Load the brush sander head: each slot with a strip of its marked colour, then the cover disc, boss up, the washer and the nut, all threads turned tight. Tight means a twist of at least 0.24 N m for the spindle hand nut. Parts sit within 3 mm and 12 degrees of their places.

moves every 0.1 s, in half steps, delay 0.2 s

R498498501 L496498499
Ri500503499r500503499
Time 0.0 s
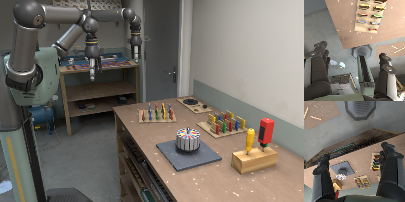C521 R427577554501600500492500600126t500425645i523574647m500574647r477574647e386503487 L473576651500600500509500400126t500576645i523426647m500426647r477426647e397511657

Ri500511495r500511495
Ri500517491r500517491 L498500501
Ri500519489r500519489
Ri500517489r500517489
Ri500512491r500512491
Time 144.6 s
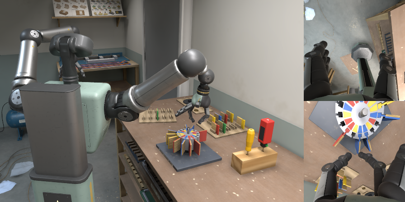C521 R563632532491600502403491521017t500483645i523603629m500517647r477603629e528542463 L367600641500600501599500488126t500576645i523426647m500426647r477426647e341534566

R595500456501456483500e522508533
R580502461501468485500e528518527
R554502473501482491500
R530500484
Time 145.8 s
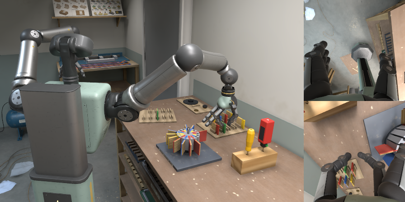C521 R589632522503600501401503487015t500483645i523603629m500516647r477603629e529541469 L367600641500600501599500489126t500576645i523426647m500426647r477426647e340535567

B541505557
B543506561
B540505556
B532504546
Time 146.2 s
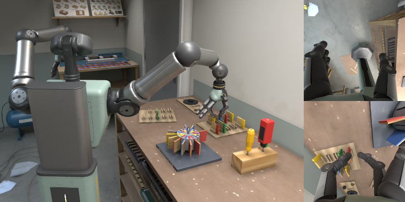C521 R579633569503600501404503472015t500483645i523603629m500516647r477603629e529541504 L342601651500600500600500505126t500576645i523426647m500426647r477426647e329535572

B520503529
hold
hold
hold
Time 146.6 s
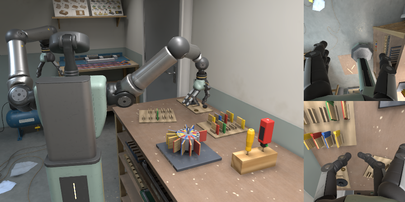C521 R570631593504600501407504463015t500483645i523603629m500516647r477603629e527541526 L325600651501600501599499514126t500576645i523426647m500426647r477426647e321534573

hold
L490506501
hold
hold
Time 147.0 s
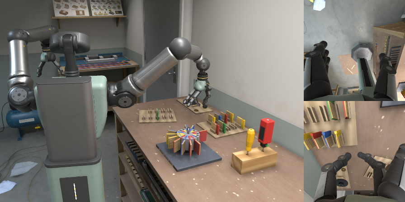C521 R571632592503600501407503463015t500483645i523603629m500516647r477603629e528541526 L327600651500600501599500514126t500576645i523426647m500426647r477426647e323535574

hold
hold
hold
R503488497
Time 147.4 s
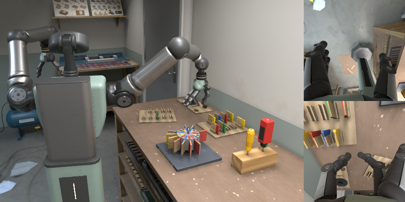C521 R571632592503600501407503463015t500483645i523603629m500516647r477603629e528541526 L327600652500600501599500514126t500576645i523426647m500426647r477426647e322535574

R513480496 L497502497
R544480492 L499502496
R571484487
R598494484
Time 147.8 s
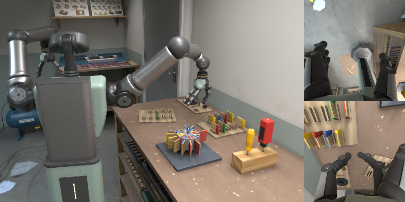C521 R575629592503600501407503463015t500483645i523603629m500516647r477603629e527540528 L327600652500600501599500514126t500576645i523426647m500426647r477426647e323535574

R613504483
R618510482
R616514482
R615522485501498497500
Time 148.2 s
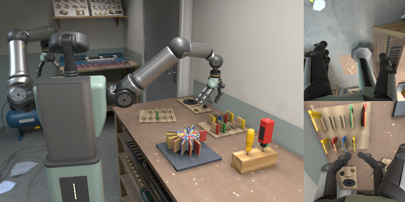C521 R599630588502600501407503463015t500483645i523603629m500516647r477603629e531545542 L327600652500600501599500514126t500576645i523426647m500426647r477426647e323535574

R607528485
R584538487e534602564
R559546487e529592537
R527542491e521568518
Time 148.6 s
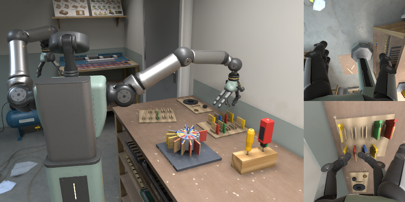C521 R622636586503600501407503462015t500483645i523603629m500516647r477603629e538563559 L327600652500600501599500514126t500576645i523426647m500426647r477426647e322535574

R506534492e511540509
R495516497502500499500e506522506
R493504498e503518509
hold
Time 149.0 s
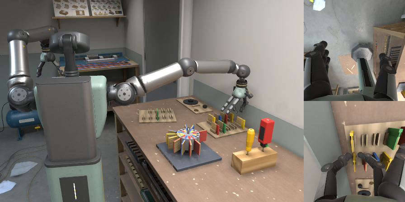C521 R627643584503600501407503462015t500483645i523603629m500516647r477603629e541571560 L327600652500600501599500514126t500576645i523426647m500426647r477426647e322535574

hold
hold
hold
R491498497
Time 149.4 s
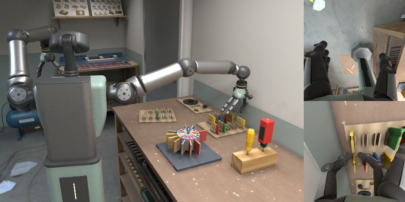C521 R627644585503600501407503462015t500483645i523603629m500516647r477603629e541571560 L327600652500600501599500514126t500576645i523426647m500426647r477426647e322535574

hold
hold
R492498496
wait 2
R494508496
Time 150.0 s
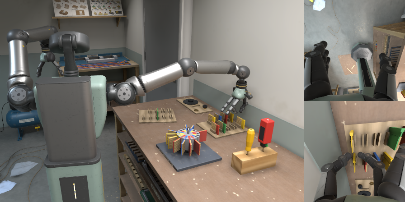C521 R627644585503600501407503462015t500483645i523603629m500516647r477603629e541570560 L327600652500600501599500514126t500576645i523426647m500426647r477426647e322535574

R497520497499500498500
R501536497497500499500
R501542497
R499538496
R495524497
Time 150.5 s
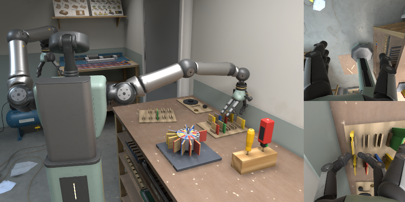C521 R628651585503600500407503462015t500483645i523603629m500516647r477603629e542575561 L327600652500600501599500514126t500576645i523426647m500426647r477426647e322535574

R492508496
hold
hold
hold
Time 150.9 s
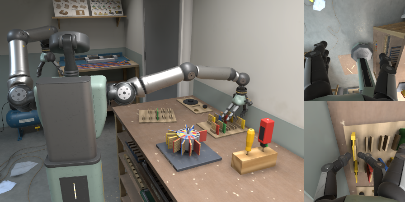C521 R628654585503600500407503462015t500483645i523603629m500516647r477603629e543576561 L327600652500600501599500514126t500576645i523426647m500426647r477426647e322535574

Rt500507500i500501499m500491499r500501499
Rm500490498
Rm500490497
Rt500505500m500492497
Rt500507499m500488495
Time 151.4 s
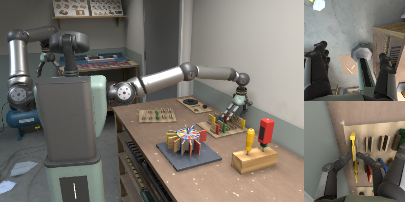C521 R628654585503600500407503462005t500487645i523603628m500510646r477603628e543576561 L327600652500600501599500514126t500576645i523426647m500426647r477426647e322535574

Rt500509498m500487494
Rt500511496
Rt500513495m500487494
Rt500514493
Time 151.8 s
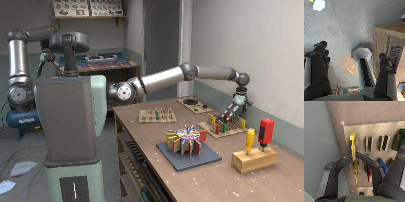C521 R628654585503600500407503462003t500489646i523604628m500509646r477604628e543576561 L327600652500600501599500514126t500576645i523426647m500426647r477426647e322535574

Rt500515492m500487494
hold
hold
R492486494
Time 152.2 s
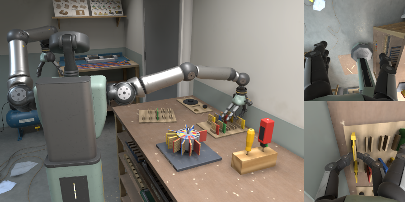C521 R628654585503600500407503462003t500491645i523604628m500512647r477604628e543576561 L327600652500600501599500514126t500576645i523426647m500426647r477426647e322535574

R492468496
R492442496
R490420495
R482410496
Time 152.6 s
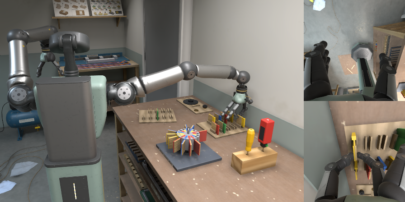C521 R628645585503600500407503462003t500492644i523604628m500512647r477604628e542574561 L327600652500600501599500514126t500576645i523426647m500426647r477426647e322535574

R470408498498498501500
R444422502499494503500
R413440504499492504500
R389458503498490507500
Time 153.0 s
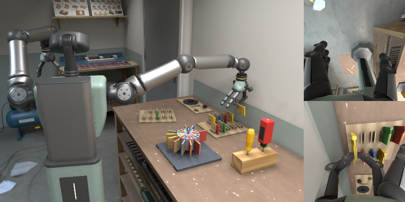C521 R623629586503600500408502460003t500492644i523604628m500512647r477604628e537561561 L327600652500600501599500514126t500576645i523426647m500426647r477426647e322535574

R375474504496488508500
R371490505496488508500e465442459
R372498507494486508500
R370502510494486508500
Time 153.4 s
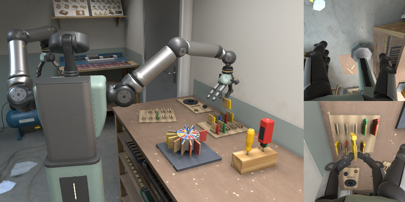C521 R594623588498600498412497452003t500492644i523604628m500512647r477604628e526541549 L327600652500600501599500514126t500576645i523426647m500426647r477426647e322535574

R370504510495488510500e487482462
R370502510497488509500e496494463
R375500510496488508500e495494472
R384500507496490506500
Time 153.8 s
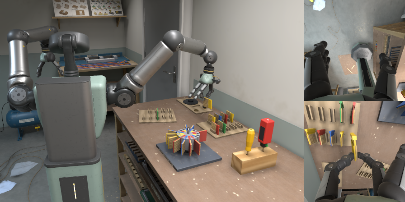C521 R571623590493600494417491445003t500492644i523604628m500512647r477604628e521534535 L327600652500600501599500514126t500576645i523426647m500426647r477426647e323535574

R401500508497494505500
R430502504497496505500
R456500502
R479500501
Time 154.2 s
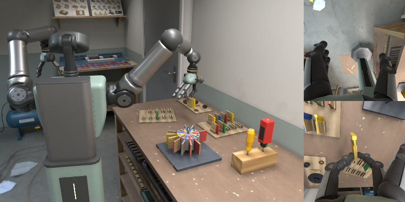C521 R549623592491599491421487440003t500492644i523604628m500512647r477604628e519533529 L327600652500600501599500514126t500576645i523426647m500426647r477426647e323535574

hold
hold
hold
hold
hold
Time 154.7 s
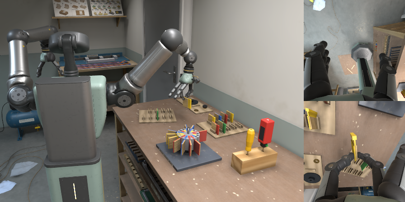C521 R547623592490599491421487440003t500492644i523604628m500512647r477604628e519533528 L327600652500600501599500514126t500576645i523426647m500426647r477426647e323535574

R499500498
hold
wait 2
B497500496
B488500482
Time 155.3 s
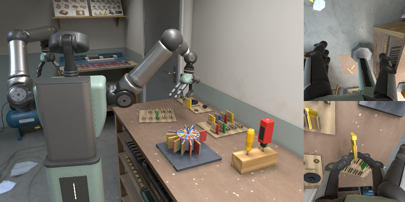C521 R548624592490599491421487440003t500492644i523604628m500512647r477604628e519533529 L327600652500600501599500514126t500576645i523426647m500426647r477426647e323535574

B475500464
B465499449
B459499440
B457500438
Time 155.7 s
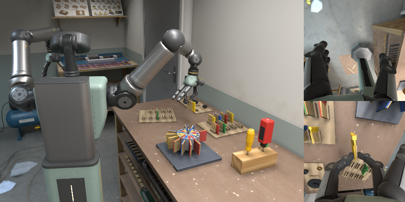C521 R556624572489599491416486448003t500492644i523604628m500512647r477604628e521533508 L342601652500600500600500505126t500576645i523426647m500426647r477426647e328534572

L487506487 B461499446
L485514501 B472498459
B486498477
hold
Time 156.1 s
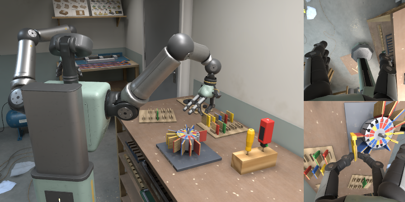C521 R565623524488599495408487463003t500492644i523604628m500512647r477604628e521533472 L368599640500600501599500487126t500576645i523426647m500426647r477426647e340535567

hold
hold
L496496487
hold
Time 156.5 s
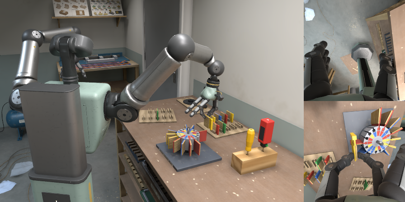C521 R566624527488599494408486463003t500492644i523604628m500512647r477604628e521533471 L369601643500600500599500487126t500576645i523426647m500426647r477426647e342535568

hold
hold
hold
hold
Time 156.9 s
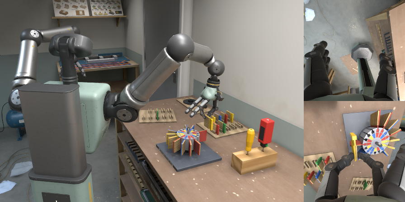C521 R566623525488599494408487463003t500492644i523604628m500512647r477604628e521533470 L369600641500600501599500487126t500576645i523426647m500426647r477426647e342535567

L496504493
R495494497
R494484502
R487478523 L496504495
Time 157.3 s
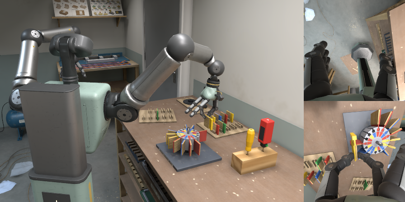C521 R566623526488599494408487463003t500492644i523604628m500512647r477604628e521532470 L369600642500600501599500487126t500576645i523426647m500426647r477426647e341535567

R478476554
R466486581
R457498599
R449508587
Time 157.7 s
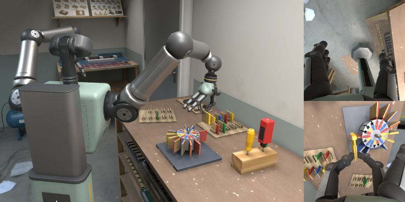C521 R561619539488599494408487463003t500492644i523604628m500512647r477604628e521531477 L369600642500600501599500487126t500576645i523426647m500426647r477426647e342535567

R441510556
R429510513502498499500
R417508473
R417508448
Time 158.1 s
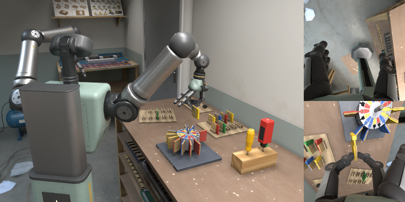C521 R548621549489599494408487463003t500492644i523604628m500512647r477604628e524532481 L369600642500600501599500487126t500576645i523426647m500426647r477426647e341534567

R426512443
R443516456
R466518473
R485514488
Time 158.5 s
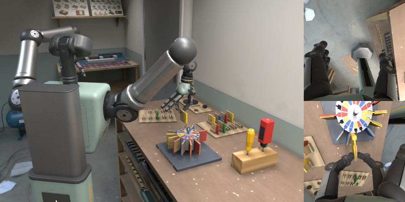C521 R534624539489599495408488462003t500492644i523604628m500512647r477604628e523536466 L369600641500600501599500487126t500576645i523426647m500426647r477426647e342534567

hold
hold
hold
R495500497
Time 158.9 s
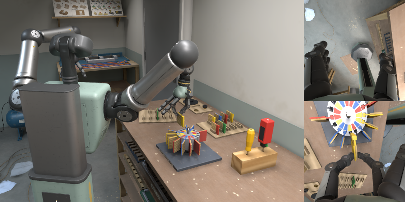C521 R533625538488599494408487463003t500492644i523604628m500512647r477604628e524537465 L369600642500600501599500487126t500576645i523426647m500426647r477426647e342535567

hold
R497502499498500501500
R501506497499500503500
R502510499499500503500
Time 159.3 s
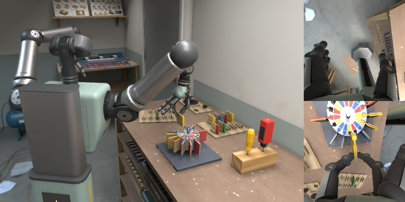C521 R533625538488599494408486463003t500492644i523604628m500512647r477604628e524537465 L369600642500600501599500487126t500576645i523426647m500426647r477426647e342535567

R502510499499500503500
R501508497499498503500
R499508496
R495510497500500500500
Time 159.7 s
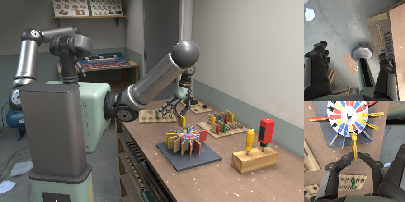C521 R535627538486599493409484462003t500492644i523604628m500512647r477604628e525538467 L369600642500600501599500487126t500576645i523426647m500426647r477426647e342535567

R495510497
R497510499
R497510499
R495508497
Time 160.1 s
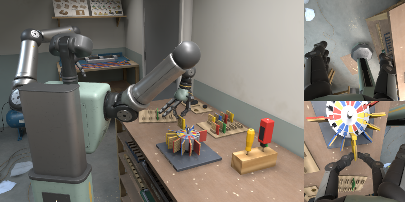C521 R534629538486599493409484463003t500492644i523604628m500512647r477604628e526539467 L369600642500600501599500487126t500576645i523426647m500426647r477426647e342535567

R495504497
hold
hold
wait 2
R497500497
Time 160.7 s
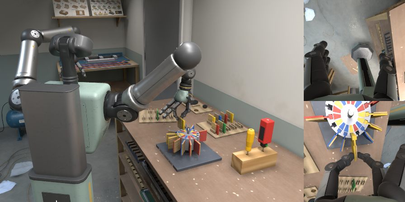C521 R534631538486599493409484463003t500492644i523604628m500512647r477604628e527539467 L369600642500600501599500487126t500576645i523426647m500426647r477426647e342535567

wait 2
R497508497
R497518497
R497532497 L496504495
R497540497
R497542497
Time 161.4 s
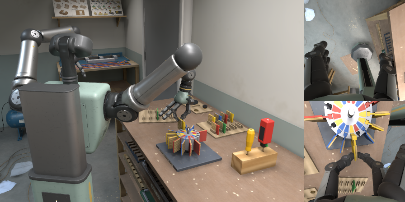C521 R534636538486599493409484463003t500492644i523604628m500512647r477604628e529541467 L369600642500600501599500487126t500576645i523426647m500426647r477426647e342535567

R497540497
R497530497
R497520497
hold
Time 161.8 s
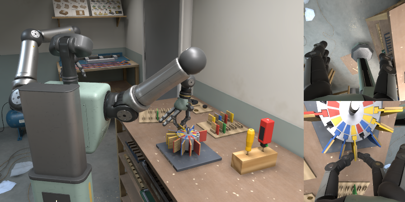C521 R534643538486599492409484463003t500492644i523604628m500512647r477604628e533545469 L369600642500600501599500487126t500576645i523426647m500426647r477426647e342535567

hold
R496502495
hold
Rt500498501m500488495
Rt500499501m500496499
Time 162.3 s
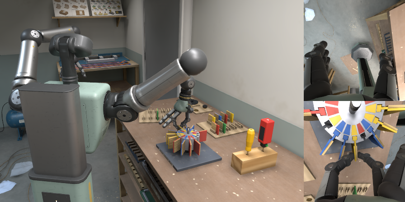C521 R534644538486599493409484463002t500493644i523604628m500512647r477604628e533545469 L369600642500600501599500487126t500576645i523426647m500426647r477426647e342534567

Rt500500499m500501500
R497498497t500501499
R497494497t500501499m500501500
R497484499t500499500m500501500
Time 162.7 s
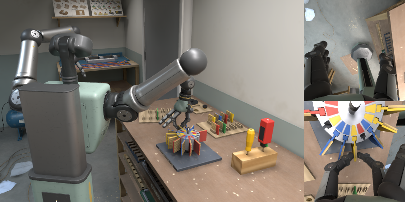C521 R534644538486599493409484463006t500490644i523604628m500513647r477604628e533545469 L369600642500600501599500487126t500576645i523426647m500426647r477426647e342535567

R497472499t500497500m500503500e497486524
R507458496t500496500m500504500
R523450492500502500500t500496500m500503500
R556458485500504500500t500495500i500499501m500500499r500499501
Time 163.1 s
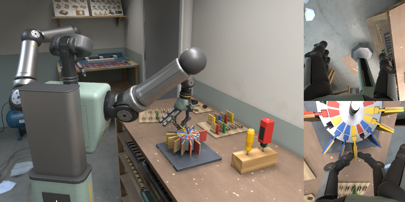C521 R535638538486599493409484463010t500489644i523604628m500516647r477604628e530542468 L369600642500600501599500487126t500576645i523426647m500426647r477426647e342534567

R586468480500506500500m500498499
R608480476502508499500m500498500
R616488476502510499500
R620494475501512497500
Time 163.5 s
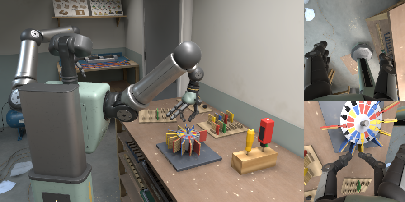C521 R550631535485599493407484466015t500485644i523603629m500517646r477603629e527538469 L369600642500600501599500487126t500576645i523426647m500426647r477426647e342534567

R618498473501512497500t500499501
R620500475501512497500
R620500475501510497500
R620500475501510497500
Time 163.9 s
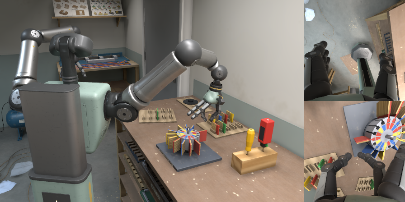C521 R580630529485599496404484475015t500483645i523603629m500516647r477603629e530539479 L369600642500600501599500487126t500576645i523426647m500426647r477426647e341534567

R616500476501512497500
R614502476501512497500
R611502478501510496500e547586621
R599502482501506497500e548602598
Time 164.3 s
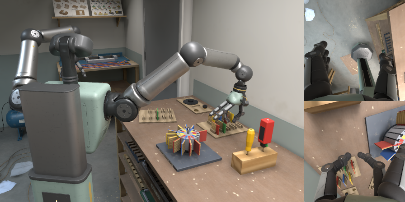C521 R606630524485599498403484483015t500483645i523603629m500516647r477603629e538546499 L369600642500600501599500487126t500576645i523426647m500426647r477426647e341534567

R583500483499504498500e553620571
R554502484499504498500
R530504488
R508502493
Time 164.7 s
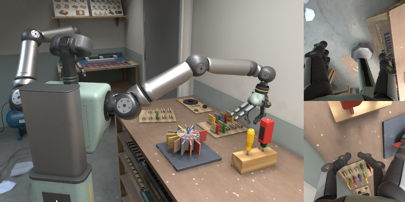C521 R626630520485599498402485487015t500483645i523603629m500516647r477603629e546563511 L369600642500600501599500487126t500576645i523426647m500426647r477426647e341534567

hold
hold
hold
hold
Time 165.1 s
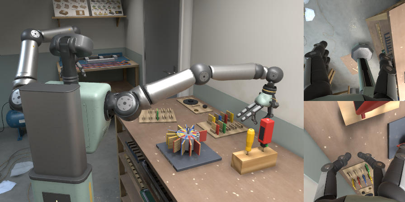C521 R629630519486599498402486488015t500483645i523603629m500516647r477603629e547566511 L369600642500600501599500487126t500576645i523426647m500426647r477426647e341535567

B506501509
B517503525
B530505542
B539507555
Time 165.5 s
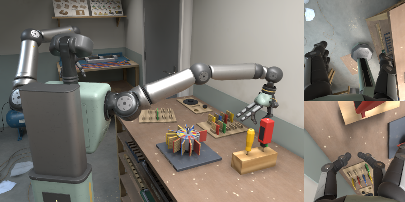C521 R628631528486599498402485485015t500483645i523603629m500516647r477603629e546566519 L364599642500600501600500490126t500576645i523426647m500426647r477426647e339535568

B543509561
B541509560
B535507550
B524505536
